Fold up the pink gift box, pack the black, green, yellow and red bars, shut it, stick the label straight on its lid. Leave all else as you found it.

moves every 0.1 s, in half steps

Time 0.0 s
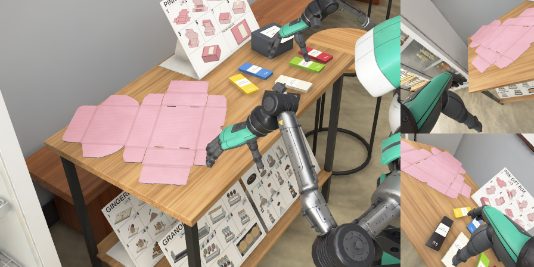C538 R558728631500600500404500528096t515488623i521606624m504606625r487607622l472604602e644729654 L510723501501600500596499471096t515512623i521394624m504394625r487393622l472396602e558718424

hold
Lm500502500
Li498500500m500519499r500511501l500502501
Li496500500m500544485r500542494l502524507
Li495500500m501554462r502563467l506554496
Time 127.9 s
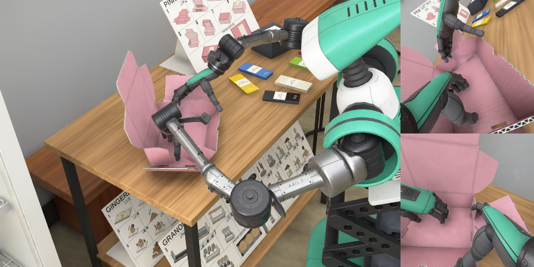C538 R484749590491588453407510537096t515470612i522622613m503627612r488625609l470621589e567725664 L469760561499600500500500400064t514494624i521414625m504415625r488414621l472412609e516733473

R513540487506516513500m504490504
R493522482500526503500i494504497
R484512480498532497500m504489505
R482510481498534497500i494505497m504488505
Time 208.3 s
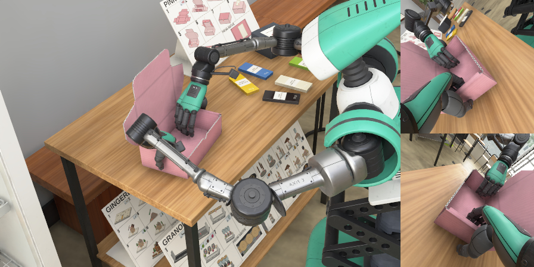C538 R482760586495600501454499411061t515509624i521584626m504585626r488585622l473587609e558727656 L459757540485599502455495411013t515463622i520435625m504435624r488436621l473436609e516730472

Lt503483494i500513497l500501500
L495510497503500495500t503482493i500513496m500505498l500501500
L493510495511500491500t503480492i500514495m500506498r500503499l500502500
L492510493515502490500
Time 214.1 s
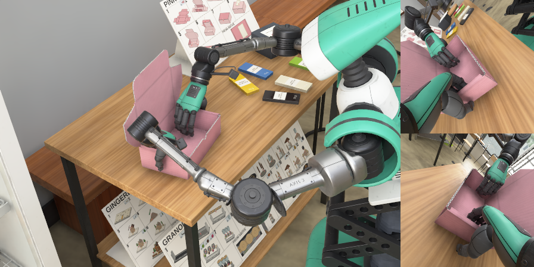C538 R481760585495600502453499412059t515509624i521582625m504584625r488585622l473587609e558727656 L459756539485599499458493410017t515467623i521435625m504434625r487437622l473436609e516730471

Ri503516500 Lt500504501i500500501m500500501r500498500l500498500
Lt500507502m500500501l500496500
Ri503517500 Lt499509502r500497499
Lt500500501i500501500m500503500r500502500l500502500
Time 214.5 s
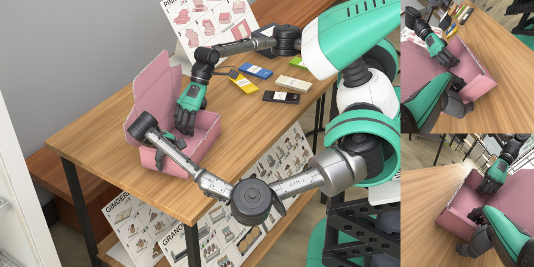C538 R481760586495600502453499412059t515509624i521582625m504584625r488585622l473587609e558727656 L459756539485599499458493410021t515471625i521435626m504435626r487435622l473433609e516730471

Lt500496499i500504499m500502499r500507500l500506500
Lt501489497i500507498m500503498
Ri502517499 Lt501485495i500509497m500504498r500503499
R500548497i502518499 Lt501486495i499509497r500504499
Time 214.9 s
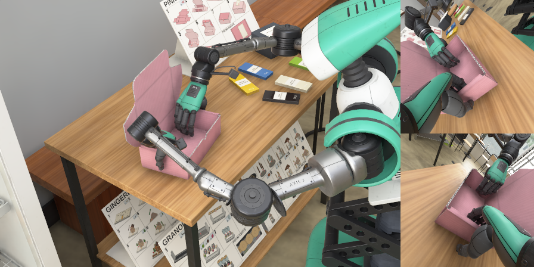C538 R481760586495600501453499412059t515509624i521583625m504584625r488585622l473587609e558727656 L459756539485599499458493410011t516464623i521438625m504438624r487439622l473439609e516730471

Lt501486495i499509497m500504499r501504499
Lt502485495i499510497r501504499
Ri502519499 Lt503476489i499515495m500506498r501506498
Lt503474488i500515494m500506497
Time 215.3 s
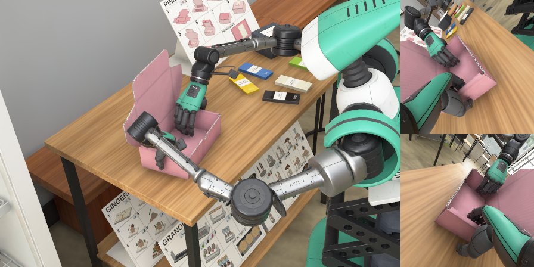C538 R481760586495600501453499412059t515509624i521583625m504584625r488585622l473587609e558727656 L459757539485599499458493410006t515462622i520440625m504440624r488440622l473439609e516730471

Lt504473487i500516493m500508497r500506498l499502500
Ri502520499 Li499516494l499503500
hold
Lr501506498
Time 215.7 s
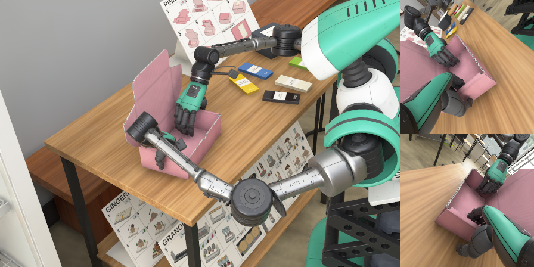C538 R481760586495600502453499412059t515509624i521583626m504584625r488585622l473587609e558727656 L459757539485599499458493410004t515461622i520442625m504441624r487441622l472442609e516730471

Ri502521498
hold
hold
L496502501505500496500
Ri501522497 L494500499511500494500
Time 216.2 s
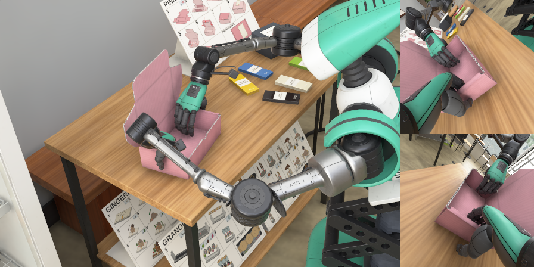C538 R481760586495600501453499412059t515509624i521583626m504584625r488585622l473587609e558727656 L459757539486599501457495410004t515461622i520442625m504441624r488442622l472442609e516730471

L493500498512500493500
L493498498512502493500l501502500
L493496498512502493500
Ri502522498 L492496496514500492500
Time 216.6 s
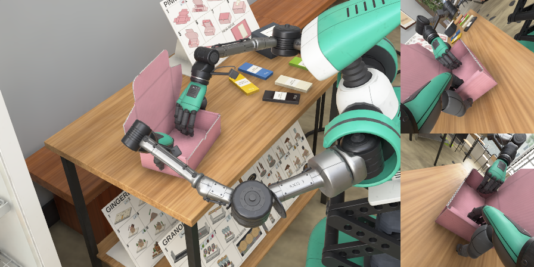C538 R482760586495600502454499411060t515509624i521584625m504584625r488585622l473587609e559727656 L459756539491599509456504410004t515461622i520442625m503441624r488441622l472441610e516731472

L492494496515498493500e502498493
Ri502520499 L493494498515498493500
Ri501512499m500500501 L496494498515500493500t503474487m501506497l500502499
Ri500501501 L496494498515500493500
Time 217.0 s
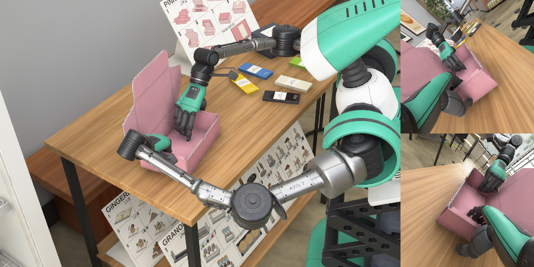C538 R481760585495600502454499411069t515509624i522602624m504583623r488585622l473587609e558727656 L459756538496598520456516412003t515461622i520443625m504442624r488441622l472440610e516732471

R502544503i500496501m501502503 L494496499509498495500r500506497l500504499
R502546503i500493502m501502504 L496496501l500505499
Rt499500500i500489502
Ri499486502m501503504
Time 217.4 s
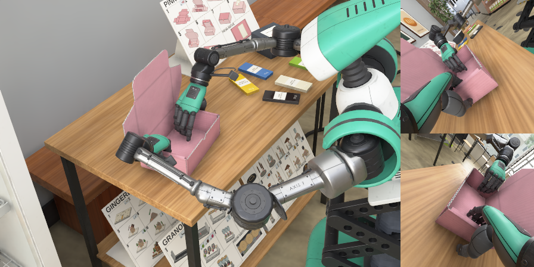C538 R481760585494600501454498411068t515509624i522601624m504582624r488585622l473587609e558727656 L459755538498598522457519412003t515461622i520443625m504442624r487441622l472440610e516732471

Ri499483501m501504504
Ri499481501
Ri499478501m501507504
Ri499477501m501508505
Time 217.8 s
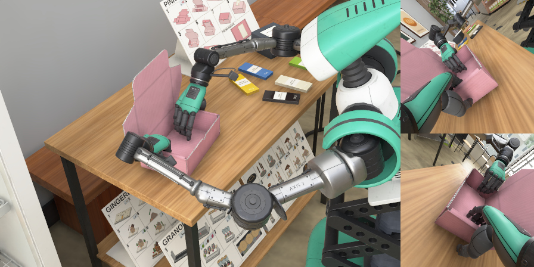C538 R481760584494600501454498411065t515509624i522597624m504580624r488585622l473587609e558727656 L459756538498598522457519412003t515461622i520443625m504442624r487441622l472440610e516732471

Ri499475500m501509504 L496498501503498500500t503476489i501513494r501506498l500504499
Ri499475500m501510504 L497506500510494510500t503479491i501512495m500505498
Ri499476499m501511504 L500514500517490522500t502481492i500510496m500504498r501505498
Ri499477499m501512504 L502518499521490527500t501482493i499509497
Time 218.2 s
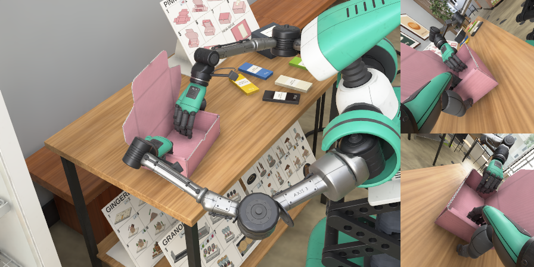C538 R481760584494600501453498412059t515509624i521586625m504581625r488585622l473587609e558727656 L459757538486595529458521412004t516461622i521443625m504441624r487441622l471438610e519735466

Ri499478499m501513503 L502524499522490528500t501483493i499508497m500503498
L498530501522490528500t501484494i500507497l502506498
Ri500486499m501513502 L497536502521490527500l503508498
Ri500488499m501513502 L497540502521490527500t502484495i500505498m500503499
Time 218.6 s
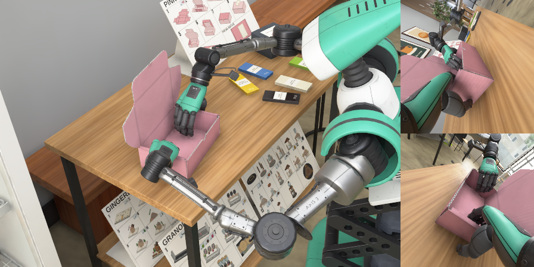C538 R481760585494600502453498412057t515509624i520579625m504582626r488585622l473587609e558727656 L459758538465584541458525413004t514462623i522444624m504441623r487440622l469436611e528741455

Ri501489500m501514502 L497540502521490527500i499504499l505509497
Ri501490500 L496538501515492516500t504483494i499503499m500502500
Ri501491500 L493540503t503481492i499507497m500503499r500505498l502507498
Ri501492500 L493544503l501506499
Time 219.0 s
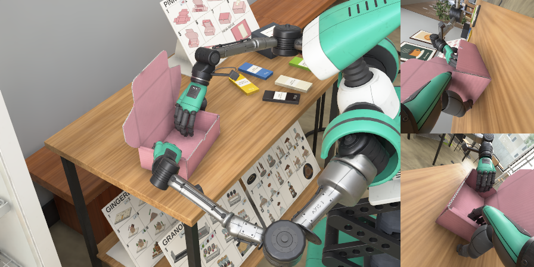C538 R481760585494600502453498412060t515509624i520580625m504588626r488585622l473587609e558727656 L459758538457579545459528413005t514463623i521445624m504442624r487439623l471435610e532743451

Ri501493500 L491544505t503481493
Rm501506501
Ri501495500m501503501 L491544505
Ri502496501m501500501
